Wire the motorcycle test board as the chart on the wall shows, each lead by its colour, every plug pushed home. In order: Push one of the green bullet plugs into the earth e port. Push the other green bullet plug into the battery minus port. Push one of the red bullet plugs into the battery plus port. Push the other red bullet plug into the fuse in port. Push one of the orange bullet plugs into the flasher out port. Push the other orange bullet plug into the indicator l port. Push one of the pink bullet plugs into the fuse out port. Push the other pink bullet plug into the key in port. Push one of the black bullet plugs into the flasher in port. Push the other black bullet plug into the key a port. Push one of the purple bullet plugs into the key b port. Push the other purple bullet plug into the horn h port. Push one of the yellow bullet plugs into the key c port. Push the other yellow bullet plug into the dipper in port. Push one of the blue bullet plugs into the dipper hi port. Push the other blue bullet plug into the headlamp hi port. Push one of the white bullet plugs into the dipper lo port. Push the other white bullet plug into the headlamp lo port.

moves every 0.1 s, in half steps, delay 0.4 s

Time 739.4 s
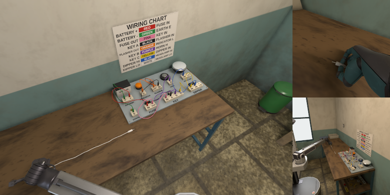C550 R355706296468591474454509588000t517537604i521557602m507532570r492528564l483531557e411662279

R527404521
R525416517
R521432516i501496497
R514454511
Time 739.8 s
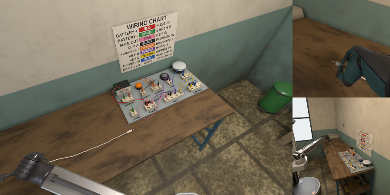C550 R358687297468591474454509588000t518537604i519558603m507532570r492528564l483531556e413645280

R507480507i501496498l500500501
hold
hold
hold
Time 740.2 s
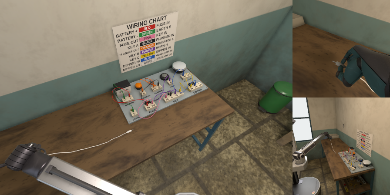C550 R363669301468591474454509588000t518537604i519558603m507532570r492529564l483531556e418629283

hold
hold
B501495500
B502487500
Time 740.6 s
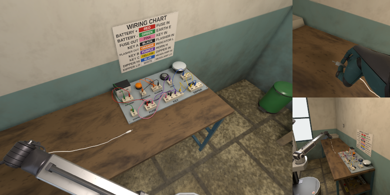C550 R363666301468591474454509588000t518537604i519558603m507532570r492529564l482531557e418627284

B503478500
B505469500
B507460500
B508453501
B508447501
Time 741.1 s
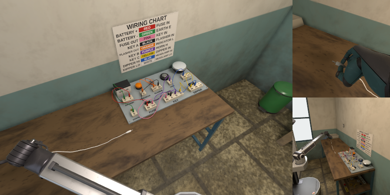C550 R366666303468591474454509588000t518537604i519558603m507532570r492529564l482531557e420627285

B509442500
B510437500
B511433501
B511431501
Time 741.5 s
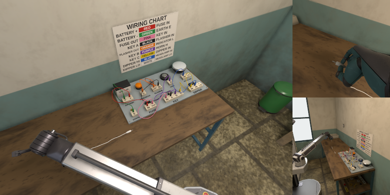C550 R379666312468591474454509588000t518537604i519558603m507532570r492529564l482531557e434627294

B511430500
B511431500
B510433501
B510436501
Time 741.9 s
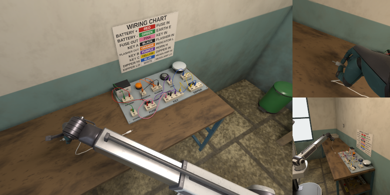C550 R405666328468591474454509588000t518537604i519558603m507532570r492529564l482531557e457627309

B509441500
B509446500
B508452501
B506460501
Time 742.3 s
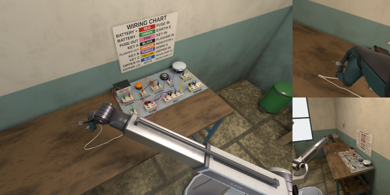C550 R427667342468591474453509588000t518537604i519558603m507532570r492529564l482531557e482627325

Rt500501499i501496497 B505469500
B504478500
B502486500
hold
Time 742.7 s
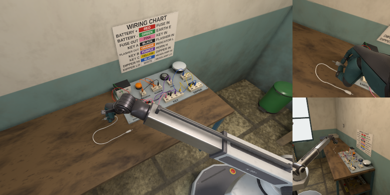C550 R449666356468591474453509588000t518537604i519558603m507532570r492529564l482531557e501627337

Rt500504499i500495498
hold
hold
hold
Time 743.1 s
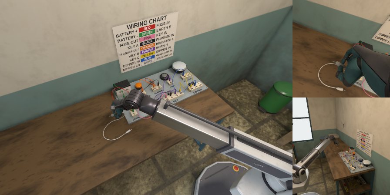C550 R456666361468591474453509588000t518537604i520557602m507532570r492529564l482531557e510627343

Rt501506497m500500501
hold
hold
hold
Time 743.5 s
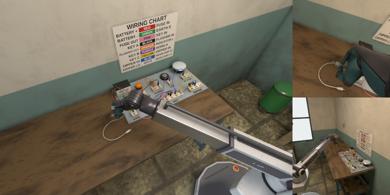C550 R456666360468591474453509588000t518536605i519556602m507532570r492529564l482531557e510627343

hold
hold
hold
R511504506507498487500
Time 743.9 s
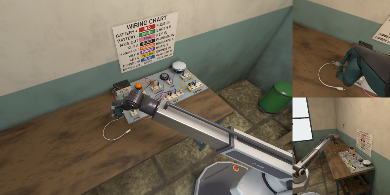C550 R456666360468591474453509588000t518537605i519556602m507532570r492529564l482531557e511627343

R521508510517498472500
R531512511523496460500t501506496i501495498
R540514514527494453500t500507495i501494497
R558514521527494450500t500508495
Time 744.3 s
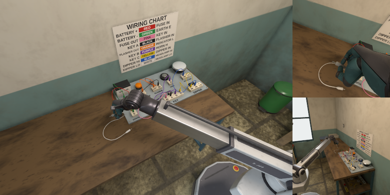C550 R456667360469591474453509588000t518537605i519556602m507532570r492529564l482531557e511627343

R579512528528494452500t501510494i502493496
R600506535524492459500i502492495
R613502539520492469500t501512493i501491495
R620500544514490477500i500491494m500500499
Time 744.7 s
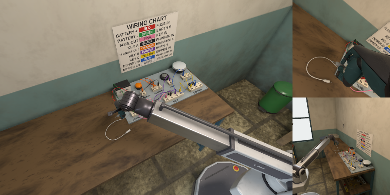C550 R464670363498600490453508588000t518537604i519556603m507532570r492529564l482531557e505625340

R620498544511488483500
R617498544508488489500
R619498542507488490500
R619500542506486492500
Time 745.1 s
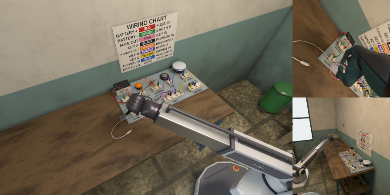C550 R487671371524597507450506586000t518537605i520556603m507532570r492529564l482531557e512627339

R616500542506486492500
R617498544508488491500
R619498542508488491500
R619500542507488493500
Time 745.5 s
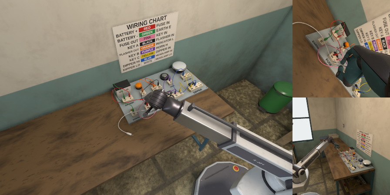C550 R513671380531594515442506581000t518537605i520556603m507532570r492529564l482531557e535629343

R617500544507488493500
R617498544508488491500
R615498544508486491500
R610500554507486493500
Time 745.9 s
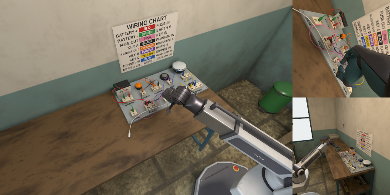C550 R538671389534591524435505575000t518537605i520556603m507532570r492529564l482531557e559631347

R603500566507484493500
R594500582508480494500t502512492i502491495
R585500590508476494500
R586500589507474496500
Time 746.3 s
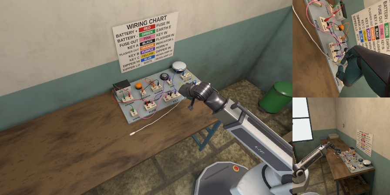C550 R563670398535588532427504569000t518537605i520556603m507532570r492529564l482531557e583633351

R595500583507472496500
R605500570507472499500
R609500561507472499500
R612500552507470499500
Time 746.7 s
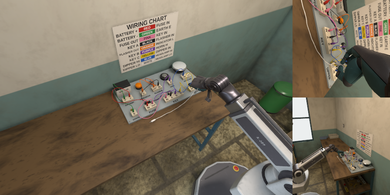C550 R583670416533584543417504556000t518537605i520556603m507532570r492529564l482531557e603635362

R609500549507466499500
R585500542507458499500
R551502534507450499500
R499502521507446499500
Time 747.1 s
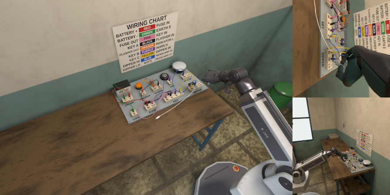C550 R605670430523582553407502537000t518537605i520556603m507532570r492529564l482531557e626636374

R455502517506444500500
R428500538507442501500
R418500565506442503500
R418506577503442503500
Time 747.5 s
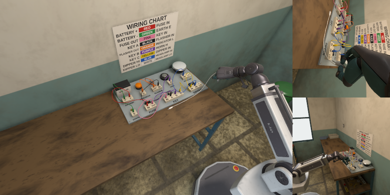C550 R619670437508579561401502510000t518537605i520556603m507532570r492529564l482531557e647637385

R425510575503442503500
R442520558504444504500
R462530541504444504500
R480538520501446504500
